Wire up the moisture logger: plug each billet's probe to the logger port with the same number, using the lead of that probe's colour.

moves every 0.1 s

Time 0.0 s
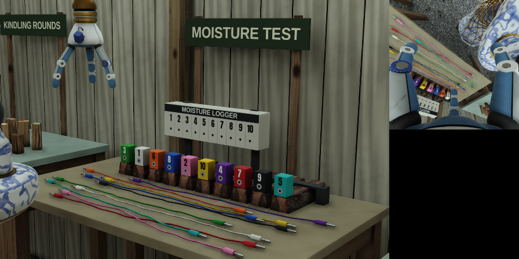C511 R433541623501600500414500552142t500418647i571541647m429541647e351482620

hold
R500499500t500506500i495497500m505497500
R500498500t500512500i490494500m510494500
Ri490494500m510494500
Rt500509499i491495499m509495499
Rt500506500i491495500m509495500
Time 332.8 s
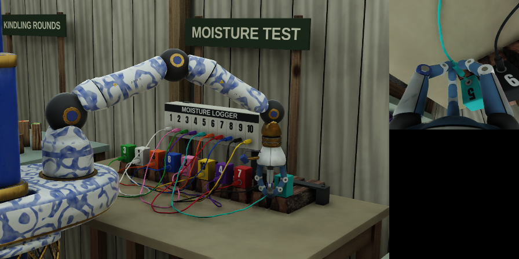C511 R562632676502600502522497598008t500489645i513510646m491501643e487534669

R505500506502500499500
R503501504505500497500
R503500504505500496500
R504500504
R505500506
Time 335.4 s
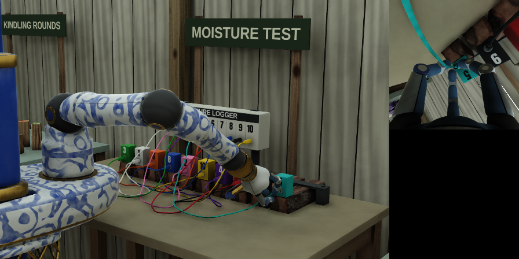C511 R562633676554557562511422562014t500484646i515508646m488503643e482554586

Rt500499500m499503501
R500501500502500499500t500498501i500501501m497504503
Rm497504503
Rm497504502
hold
hold
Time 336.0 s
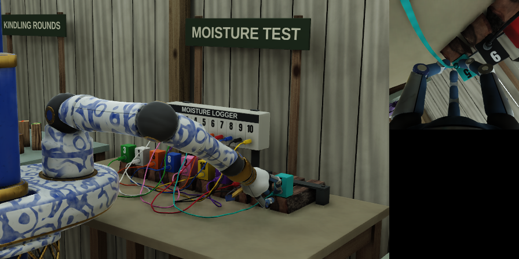C511 R562633676555554564510420559019t500483647i515509647m485509646e480561582

hold
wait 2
R498501499508501498500t500505500i496497500m503498501
R497502497516502496500i495497500
R497502496520503496500t500506500m504498500
R498501498518503496500t500505500i495497500m505497500
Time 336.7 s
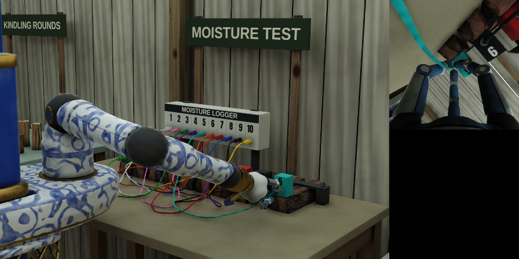C511 R562633675559540571508411544011t500487647i512507647m487507647e473578576

R501501502512502497500t500504498i495497497m506497497
R504500505t500512494i485491491m515491491
R506500507t500502499i497499499m502499499
R507500509t500506498i493496497m505497498
R509500512t500512494i486492492m512494493
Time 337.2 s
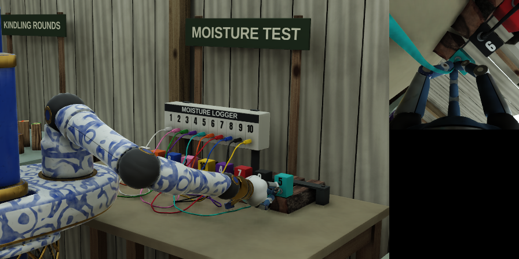C511 R563633676561530573506406534003t500490646i508504645m492504645e470588576

R511501514t500519489i478488485m520489486
R511501515t500517490i480489486m518490487
R513501516t500516491i481491489m516492490
R513502515i482492490m516494491
R513503514t500522487i478492487m519494488
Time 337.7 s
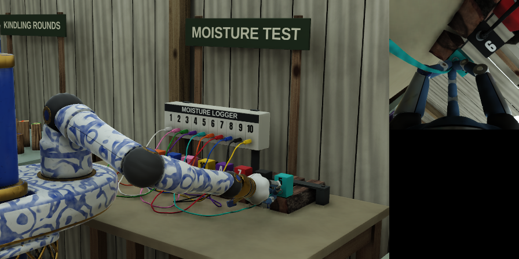C511 R565632679561530573505406534002t500487647i508500643m494499642e473588579

Rt500525485i475491484m522493485
Rt500526485i475491484m522493485
R511504512i475490484m521492485
R507504507t500515490i486496492m511497493
R503504501499501501500t500493498i508508502m490509503
R500501494497500502500t500477499i524518505m474518505
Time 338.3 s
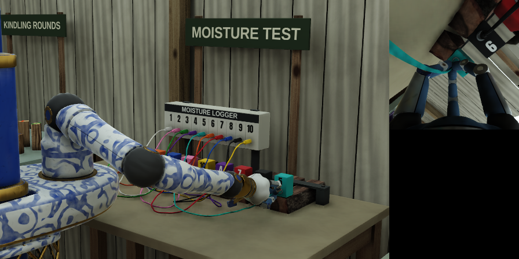C511 R565632679561530573506406534002t500487647i507499642m494499642e472587578

R499497488495500504500t500473500i528520505m471521505
R499488485491500508500t500480501i522516503m476517503
R499479485487500510500t500492500i510507501m490508501
R493471488486497506500t500499500i502502500m498502500
R485466494487493500500m501499500
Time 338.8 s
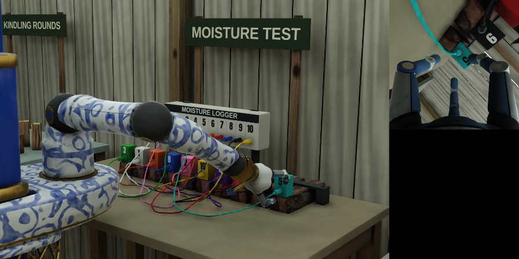C511 R563625672556549567515414549062t500461647i534520647m466520647e477556579

R476462500487491497500
R470460507487490496500
R466460512487489496500
R465461515487489496500
R464463517487490496500
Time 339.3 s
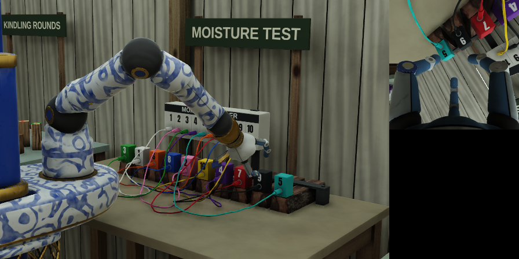C511 R548605675548560564499428569061t500462646i533519647m467519647e470521589

R464464518488490496500
R464465520489490497500
R463465521489491497500
R463465522489491497500e455451552
R463466522490491497500e450458554
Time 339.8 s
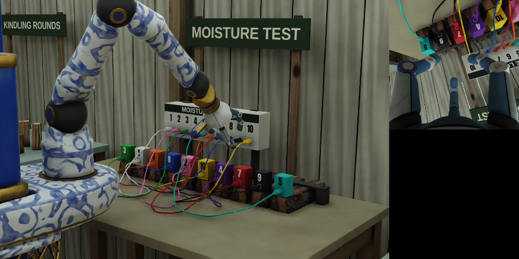C511 R529587686543570557483444581061t500462646i533519647m467519647e451492611

R463467523491492497500e445466555
R463467523491493497500
R462469523491493498500
R462472524492493499500e426496584
R462472526493493498500
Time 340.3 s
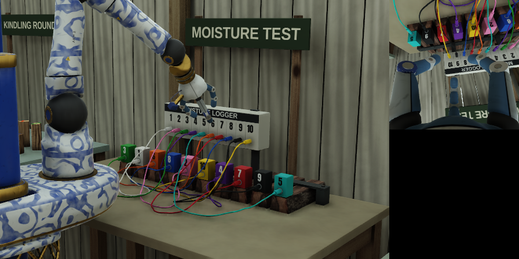C511 R510571697539577550470459586061t500462646i533519647m467519647e417481648

R462469526494493497500
R461470525494494498500e441521538
R462474525494495499500e449522527
R469483522496496499500e463518516
R477492516497497499500e476512508
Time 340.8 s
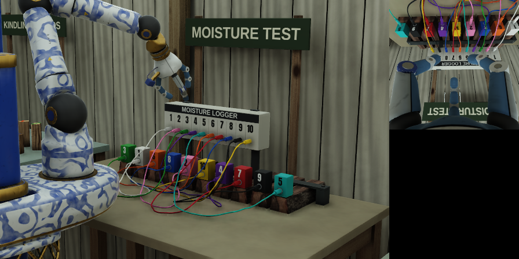C511 R491557710538580545461470587061t500462646i533519647m467519647e388491668

R488497509e488505503
Re497501500
hold
hold
hold
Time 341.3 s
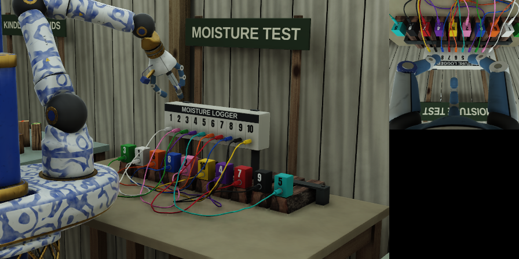C511 R487557713538581545460471587061t500462646i533519647m467519647e385493669

hold
hold
hold
hold
hold
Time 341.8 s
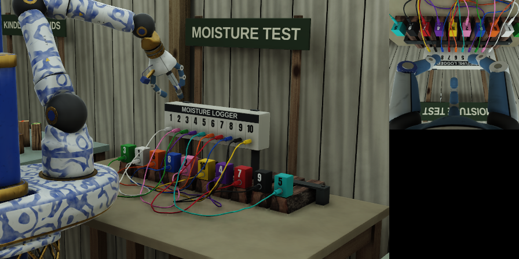C511 R487557713538581545460471587061t500462646i533519647m467519647e385492668

hold
hold
hold
hold
hold
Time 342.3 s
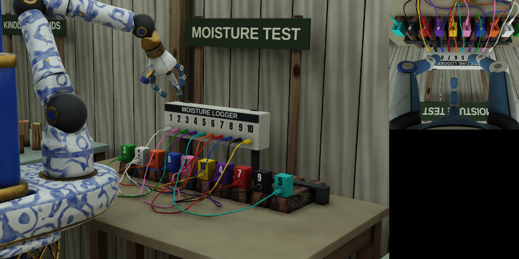C511 R488557713538581545460471587061t500462646i533519647m467519647e385492668

done
